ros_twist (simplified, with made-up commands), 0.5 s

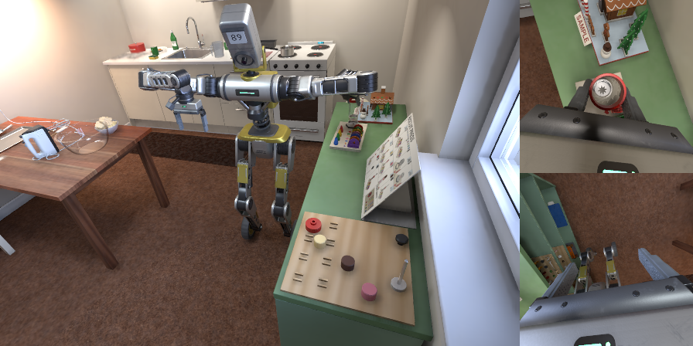R 373 -155 306, 0 0 -100, 0 -100 0, 110. L -282 463 169, -48 28 -84, 50 86 0, 51. Base. Camera 1291 518 831, -74 -32 -59, -32 94 -10

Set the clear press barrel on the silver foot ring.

right_twist: {linear: {x: 0.000, y: 0.000, z: 0.000}, angular: {x: 0.00, y: 0.00, z: 0.00}}
right_gripper: {position: 0.110}
left_twist: {linear: {x: 0.012, y: -0.002, z: -0.018}, angular: {x: 0.05, y: 0.08, z: 0.00}}
left_gripper: {position: 0.041}
cmd_vel: {linear: {x: 0.000, y: 0.000}, angular: {z: 0.000}}
